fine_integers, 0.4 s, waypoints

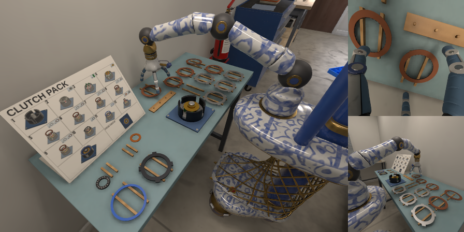R 655 148 53, -3 -10 -99, 25 96 -11, 142, tips 0 -88 144, 77 44 143, -76 44 143. Base. Camera 82 780 604, 42 -59 -69, -81 -58 0
65534,14757,5295,-3915,-30991,1650,14210,0,-8817,14359,7658,4404,14298,-7621,4362,14299,0,0,0

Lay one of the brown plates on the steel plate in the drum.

65600,14931,2128,-3928,-31062,1572,14210,0,-8838,14293,7652,4390,14301,-7626,4364,14292,-1,1,0
